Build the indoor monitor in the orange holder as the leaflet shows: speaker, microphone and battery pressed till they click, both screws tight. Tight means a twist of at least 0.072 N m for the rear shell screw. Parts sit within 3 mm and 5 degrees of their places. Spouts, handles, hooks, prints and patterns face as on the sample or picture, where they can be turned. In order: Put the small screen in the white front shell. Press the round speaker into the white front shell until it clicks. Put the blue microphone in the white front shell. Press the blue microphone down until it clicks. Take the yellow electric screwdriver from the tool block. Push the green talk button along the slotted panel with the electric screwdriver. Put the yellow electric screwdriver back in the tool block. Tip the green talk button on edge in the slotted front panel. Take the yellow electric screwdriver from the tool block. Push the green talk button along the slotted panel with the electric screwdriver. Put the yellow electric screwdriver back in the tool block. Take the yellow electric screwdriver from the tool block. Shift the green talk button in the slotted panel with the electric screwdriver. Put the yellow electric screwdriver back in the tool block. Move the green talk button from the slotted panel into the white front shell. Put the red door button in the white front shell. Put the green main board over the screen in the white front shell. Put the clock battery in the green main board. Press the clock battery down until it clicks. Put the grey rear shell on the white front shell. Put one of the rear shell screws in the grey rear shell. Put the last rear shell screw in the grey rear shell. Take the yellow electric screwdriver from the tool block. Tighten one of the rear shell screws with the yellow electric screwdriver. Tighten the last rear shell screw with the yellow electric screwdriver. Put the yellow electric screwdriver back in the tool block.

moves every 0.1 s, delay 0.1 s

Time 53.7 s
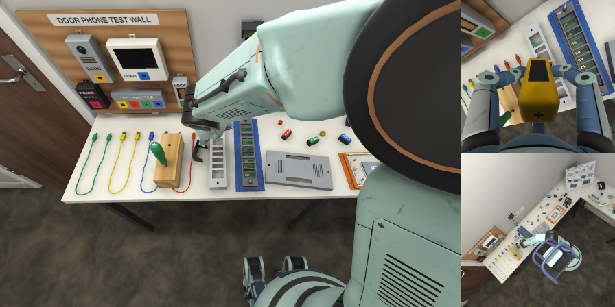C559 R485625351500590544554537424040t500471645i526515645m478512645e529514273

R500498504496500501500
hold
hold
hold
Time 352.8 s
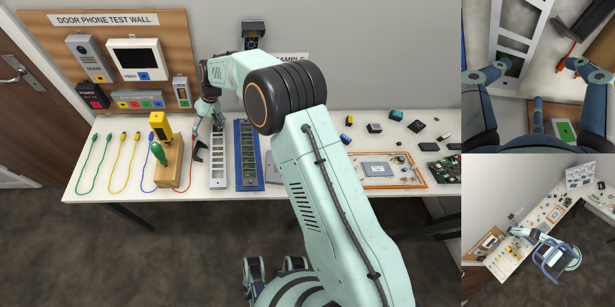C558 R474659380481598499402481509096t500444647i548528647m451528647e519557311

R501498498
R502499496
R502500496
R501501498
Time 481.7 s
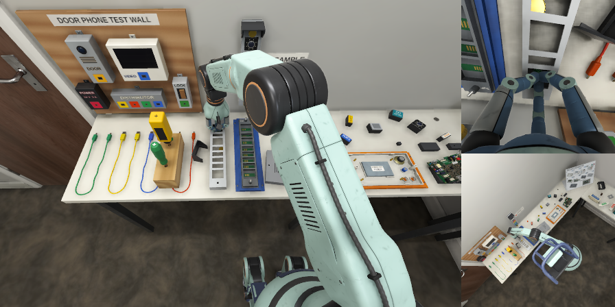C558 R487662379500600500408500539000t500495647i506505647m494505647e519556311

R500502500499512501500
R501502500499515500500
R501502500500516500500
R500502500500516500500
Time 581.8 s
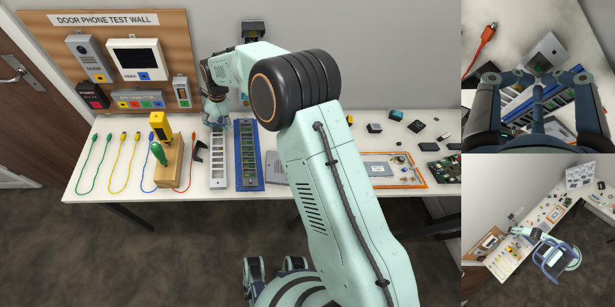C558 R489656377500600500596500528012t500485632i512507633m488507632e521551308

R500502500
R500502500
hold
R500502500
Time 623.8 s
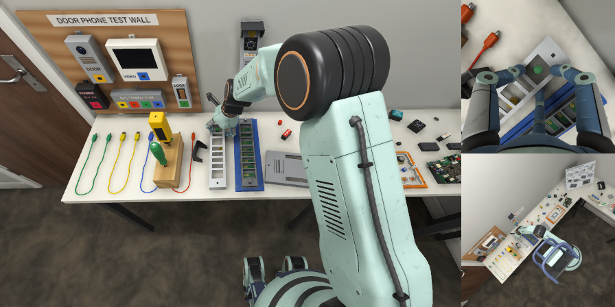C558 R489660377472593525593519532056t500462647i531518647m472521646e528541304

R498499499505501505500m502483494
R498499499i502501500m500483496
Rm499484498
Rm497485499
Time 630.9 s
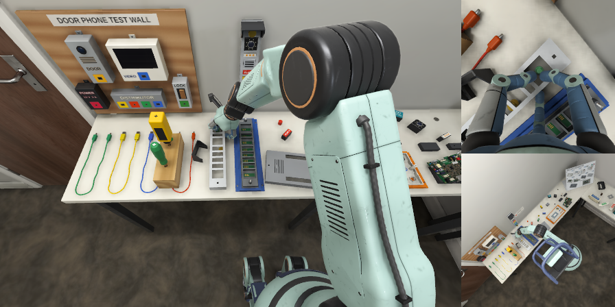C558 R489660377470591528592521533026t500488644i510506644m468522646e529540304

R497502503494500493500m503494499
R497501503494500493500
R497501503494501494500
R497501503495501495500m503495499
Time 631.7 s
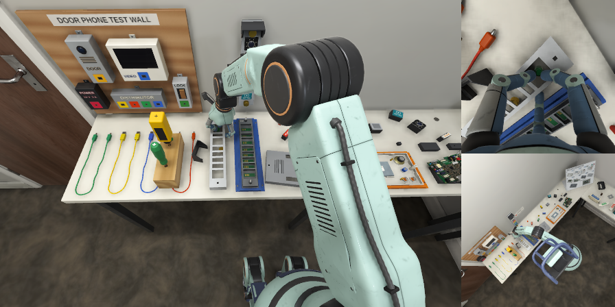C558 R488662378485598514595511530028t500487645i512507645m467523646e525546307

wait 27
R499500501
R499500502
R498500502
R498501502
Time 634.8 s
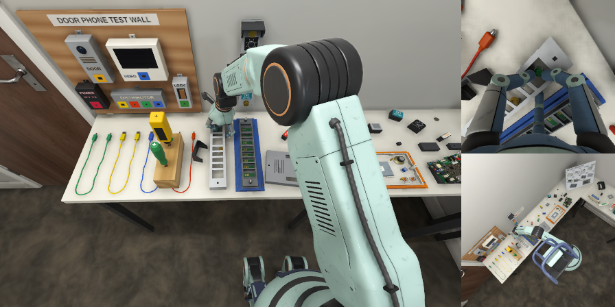C558 R488662378485598513595511530030t500486645i513508645m466522646e525546307

hold
R499502502
hold
R498503501m504495500
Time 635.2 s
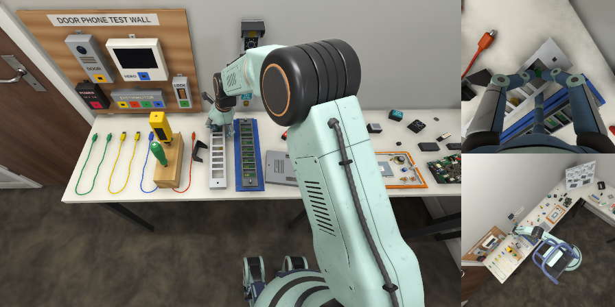C558 R488662378485598513595511530030t500486645i513508645m466522646e524547307

hold
hold
R499502501
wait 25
R498502501
hold
R498503501
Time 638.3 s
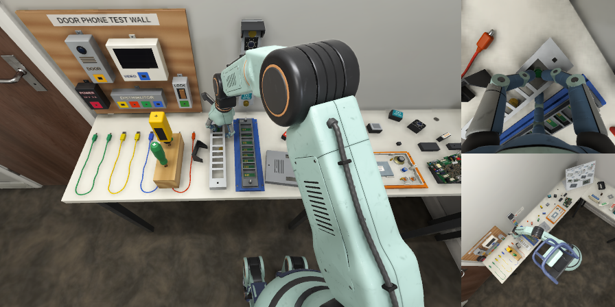C558 R488663378485598513595510530030t500486645i513508645m466522646e524547308

hold
R498503501
R498503501
hold
R498503501
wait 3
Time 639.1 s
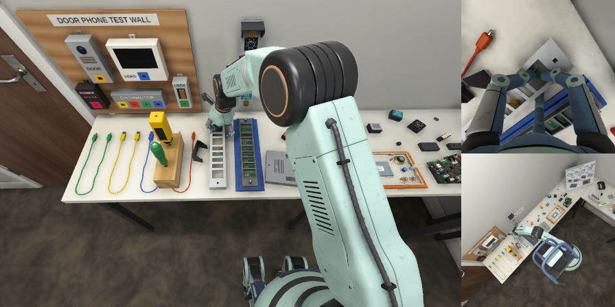C558 R488663379485598513595510530029t500486645i512507644m467523646e524548308

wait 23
R498503501
hold
hold
R498503501
hold
hold
hold
hold
hold
R498504501
hold
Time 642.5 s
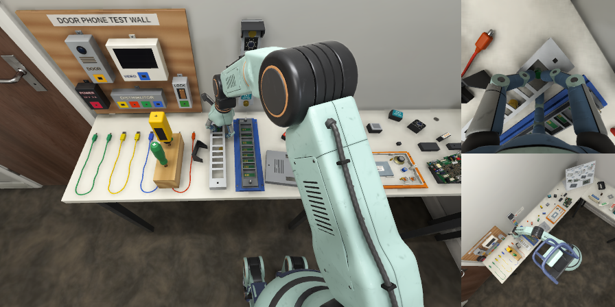C558 R488664379485598513595510530029t500486645i512507644m467523646e524548308

hold
R497504500
hold
hold
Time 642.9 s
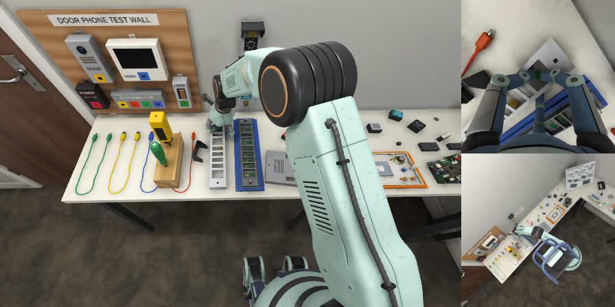C558 R488664378485598513595510530029t500486645i511507644m467524646e524548308

R498503501
Rm502493500
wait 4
R498504501
hold
hold
hold
Rm502492500
hold
hold
R497504501t500503499i499499500m505491499
Rm506490499
hold
hold
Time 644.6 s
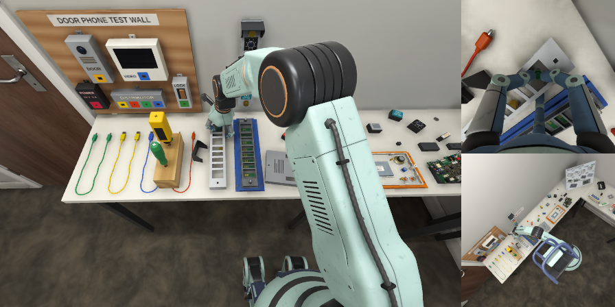C558 R488664378485598514595510530028t500487645i511507644m467523646e524548308

Ri499499499
hold
hold
hold
R497503501
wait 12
R497500501
R497497501
R498492502i498499499m505489498
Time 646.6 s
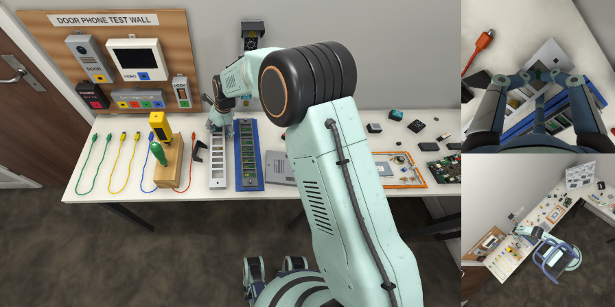C558 R488663378485598513595510530028t500488645i511507644m467523646e524547308

R498486502m507491498
R498483503i499499500
R498483505
R499488509t500501500m507492498
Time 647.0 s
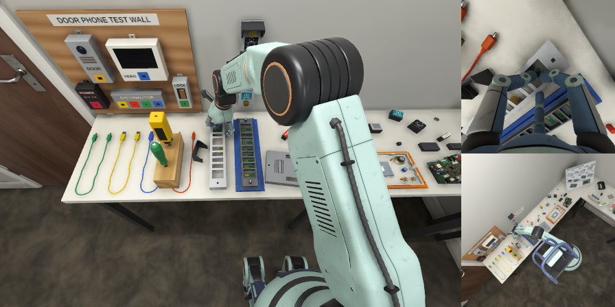C558 R488659379485598514595511530025t500489644i510506643m467523647e525545306

R500493512500501500500i499499500m505495499
R500499514i498499500m503498500
R500501513t500494503i505503504m505497502
R500502508m507496502
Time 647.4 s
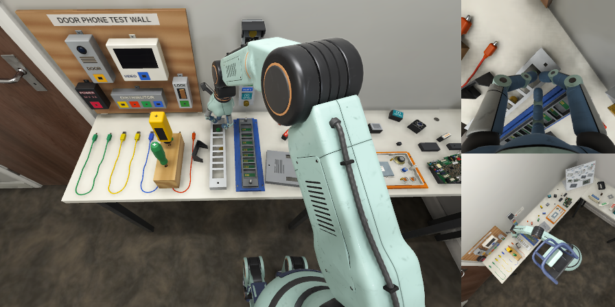C558 R487656384485598514595511530017t500490644i509505643m474515645e525547307

R500501503m508495501
Rt500499500i501500500m500500499
Rt500495500i504502500m502499500
R500498500t500484500i515508500m491505500
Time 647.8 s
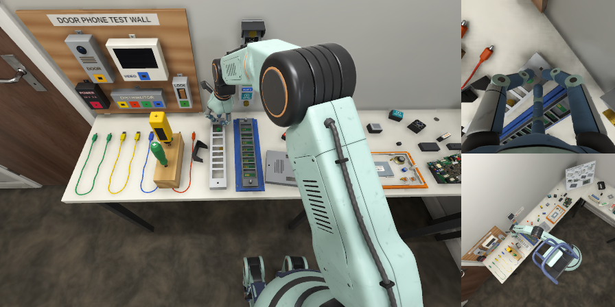C558 R487656386485598514595511530020t500484647i514508646m480511646e525549309

R500496500t500473499i525514500m481511500
R500495498t500476499i522513500m481511500
R501496496
R501498496501500501500
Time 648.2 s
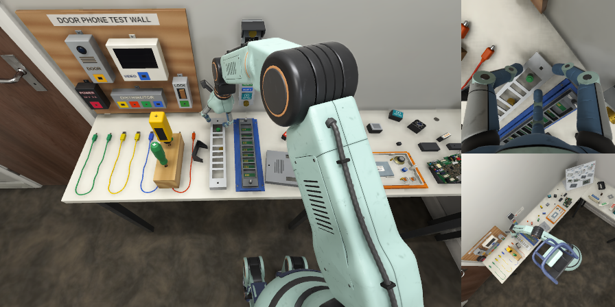C558 R487655385485598514595511530068t500457646i536521647m464521647e525547308

R501500496
R501501496501500501500
R501501495501500501500
R501500495501500501500
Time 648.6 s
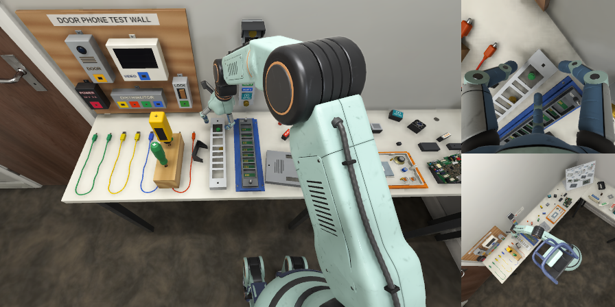C558 R488655383483597515595512530075t500454646i540523647m461523647e526545306

R501500496501500501500
R501501496501500501500
R501501496501500501500
R501500495501500501500
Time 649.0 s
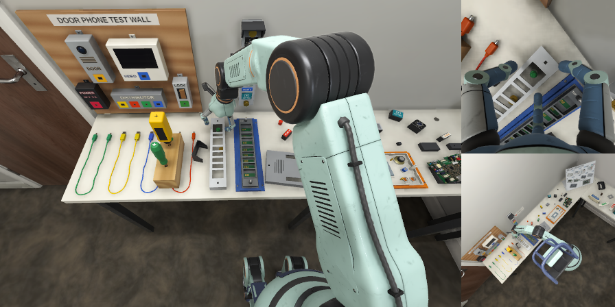C558 R488655382482597517595512530075t500454646i540523647m461523647e526543305

R501500495501500501500
R501501496501500501500
R501501496501500501500
R501501496
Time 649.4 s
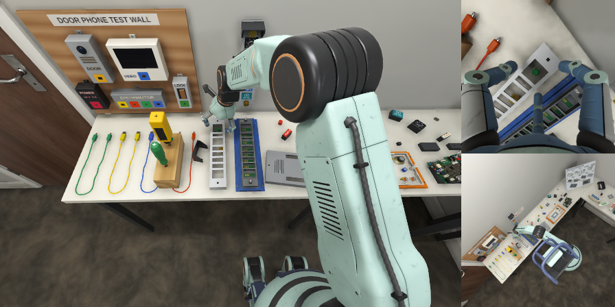C558 R489655380480596519594513530075t500454646i540523647m461523647e527541304

R501501495501500501500
R501500496
R501500496501500501500
hold
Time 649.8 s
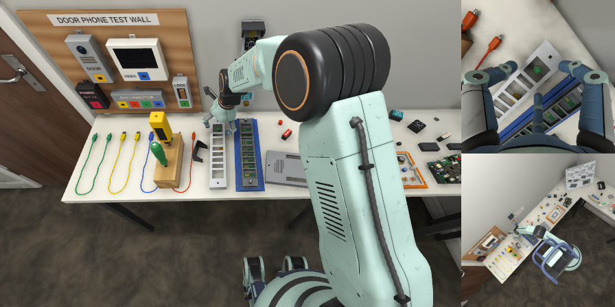C558 R489655378479596520594514530075t500454646i540523647m461523647e528539303

R500501499
hold
hold
hold
R500503499502500503500
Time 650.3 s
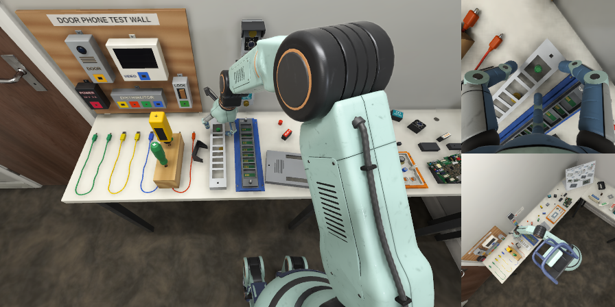C558 R489655377479596520594515530075t500454646i540523647m461523647e528539303

R500507498504500505500
R501509498506500507500
R502509498507500508500
R502507499506500506500
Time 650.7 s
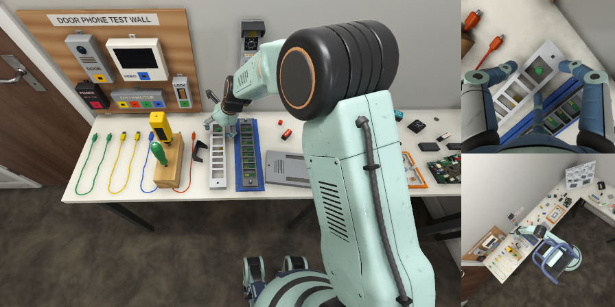C558 R489658377471592527593520531076t500454646i540523647m460523646e530539303

R500505501504500503500
hold
hold
hold
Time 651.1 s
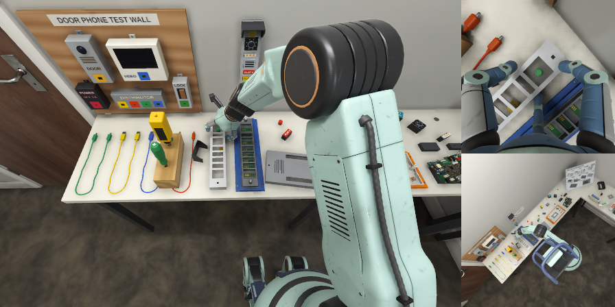C558 R489660377467589531592522532076t500454646i540523647m460523646e530539303

Rt500512500i490494500
hold
Rt500512500i490494500
Rt500511500i489494500
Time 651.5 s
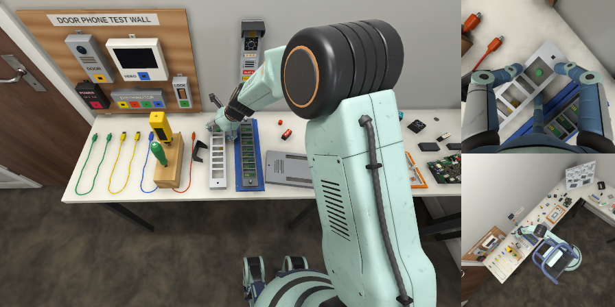C558 R489660377467589531592522532061t500466646i531518647m460523646e530539303

Rt500511500i489494500
Rt500511500i489494500
Rt500503500i497498499m502499500
Rt500500499i498499498m506496499
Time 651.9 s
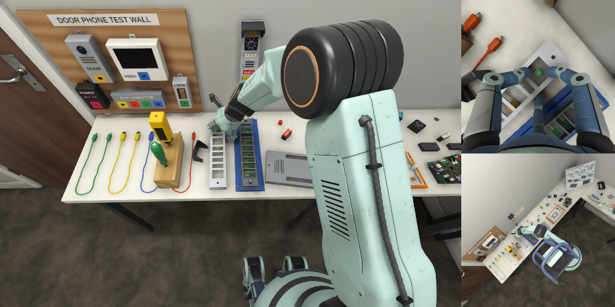C558 R489660377467589531592522532045t500477646i520511646m461523646e530539303

Rt500499498i498499497m508495499
Rt500504499i495497498m510494499
Rt500504499
hold
Rt500502500i498499500m508494499
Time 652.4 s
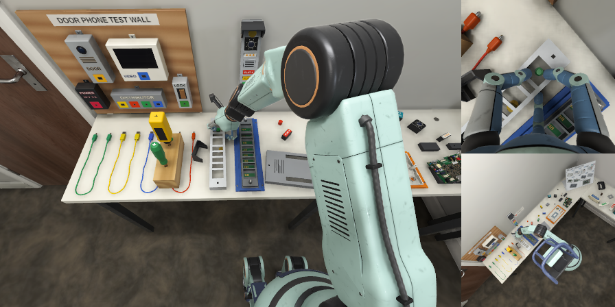C558 R489660377467589531592522532037t500480645i516509644m464522646e530539303

hold
Ri499499500
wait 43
R498499501
R497500502497500498500m506495499
R496500502495500495500t500499500i501501500
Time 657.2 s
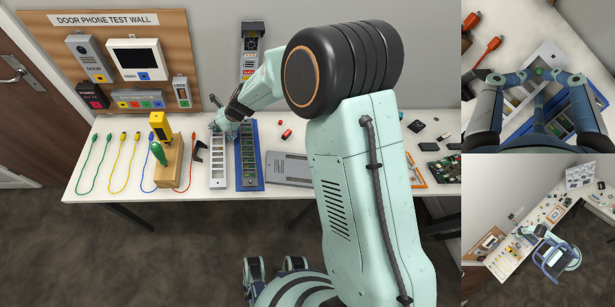C558 R489660377468590530592522532034t500481645i514508644m465522647e530539303

R497501503494500493500i501501501m505495499
R497501503492500492500i502501501
R497500503492500491500t500499501m505495499
R498501503492501491500
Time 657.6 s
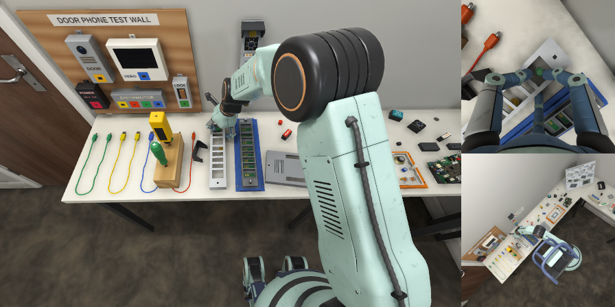C558 R488661377479596519594514531037t500480645i515509645m465522647e527543305

R498501503493501492500t500499500
R498500503494500493500
Rm504496499
hold
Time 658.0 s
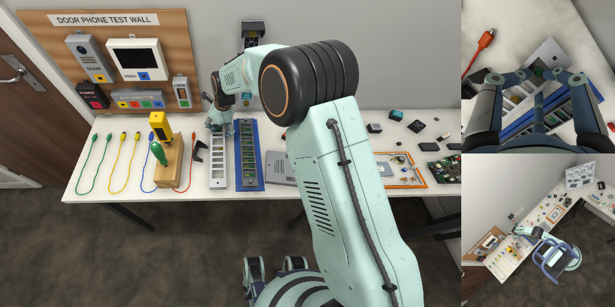C559 R488661378488599511595508530037t500479645i516509645m465522647e524547307

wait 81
R500500500
hold
Rt500501500m504496499
Rm504496499
hold
hold
hold
hold
hold
hold
hold
hold
hold
hold
hold
hold
hold
hold
hold
hold
hold
hold
hold
hold
hold
hold
hold
hold
hold
hold
hold
hold
Rt500501500i498499500m506495499
Rt500504499i495498498m509493498
Ri495497498m509493498
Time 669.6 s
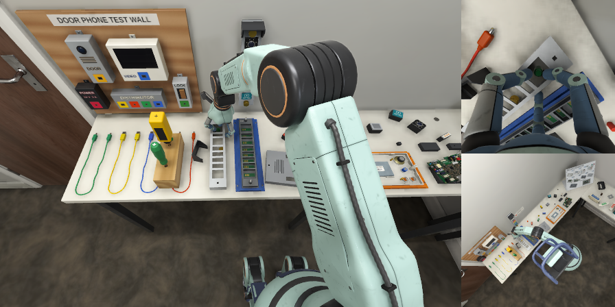C558 R488661378488599511595508530033t500482645i514508644m466521647e524547307

Rt500504499i496497498m510493497
R499499501i497498499m510493497
Rm510493497
R499499501t500502500i498499500
Rm510492498
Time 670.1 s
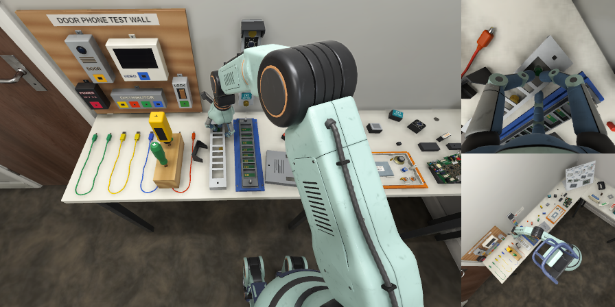C558 R488661378488599511595508530026t500486644i509505643m468521646e524547307

hold
Rt500501500i499500500m510492498
Rm510492497
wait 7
R498499501500501500500
hold
hold
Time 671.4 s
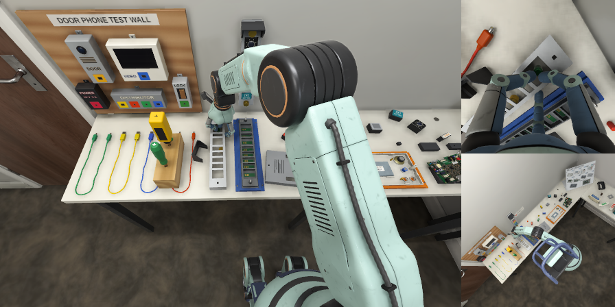C558 R489661378488599511595508529023t500488644i508505643m468520647e524547307

R499500501t500499500i501500500m509493497
R499500501499500499500
R498500501i502501501m508494498
R498500501m507494498
R498500501500500499500t500499501
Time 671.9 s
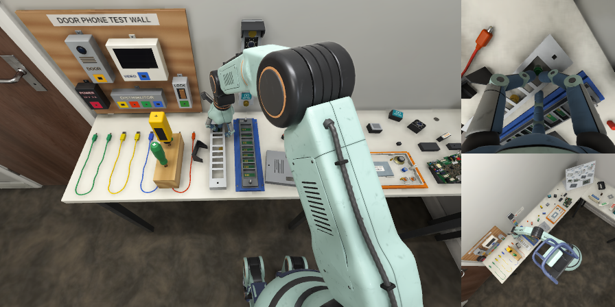C558 R489662378490599509595507529025t500487644i509505643m469520647e523548308

R499501502499500499500
hold
R499501501
hold
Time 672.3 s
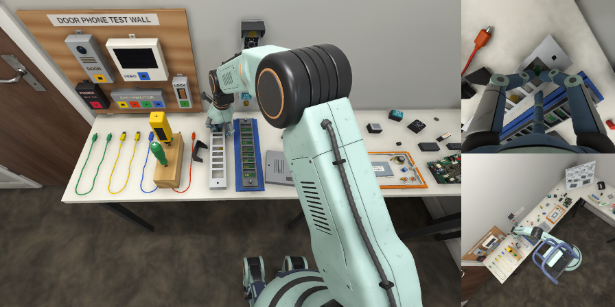C558 R489662378491599508595507529026t500486645i510506644m468520647e523549308

R498501501499500499500
hold
hold
hold
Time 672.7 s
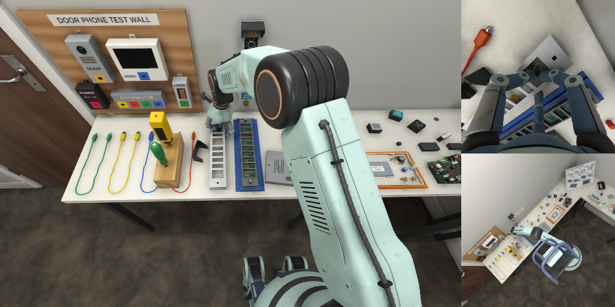C558 R489662378492599508595506529027t500485645i511506644m468520647e523550308

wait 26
Rm506495499
Ri501501501
R499501501t500499500
hold
R499502501
hold
hold
R498502501i501500500
hold
hold
hold
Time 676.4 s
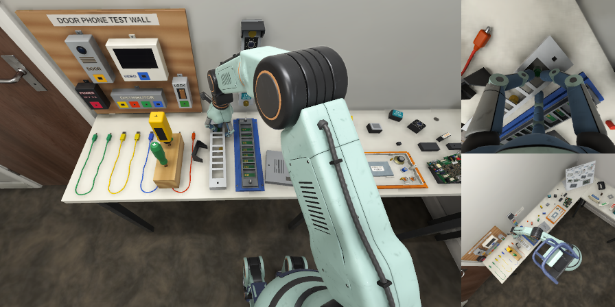C558 R488662378492599507595506529028t500485645i511506644m468520647e522550309

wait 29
R499502501
R499503501
R498503501
R498503501
hold
Rm505494499
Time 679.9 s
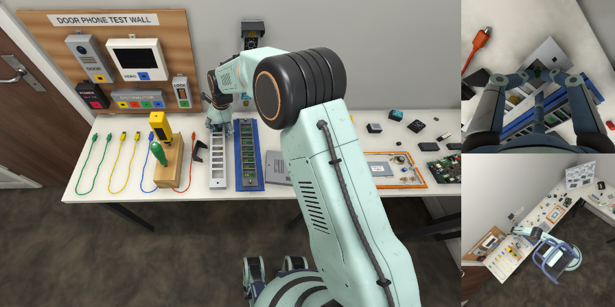C558 R488663379492599507595506529028t500485645i511506644m469521646e522551309

R498502500
R498503500
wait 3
R498503501
hold
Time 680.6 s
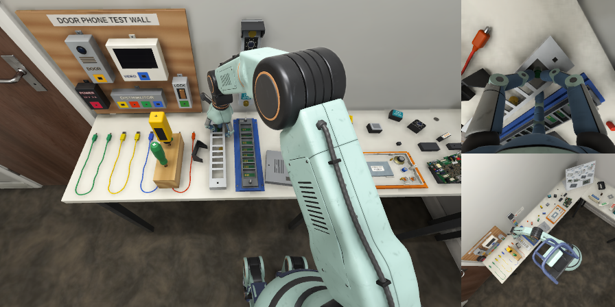C558 R488663379492599507595506529028t500485645i511506644m469521646e522551309

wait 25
R498503500
hold
hold
R498504500
hold
hold
hold
hold
hold
hold
hold
hold
hold
hold
hold
R497503500
hold
hold
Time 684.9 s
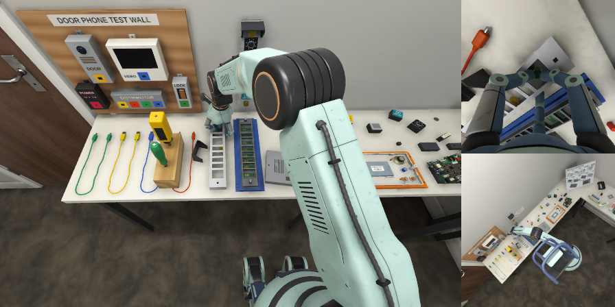C558 R488663378492599508595506529027t500485645i511506644m470522646e522551309

R498503500
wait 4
R499503500
hold
hold
hold
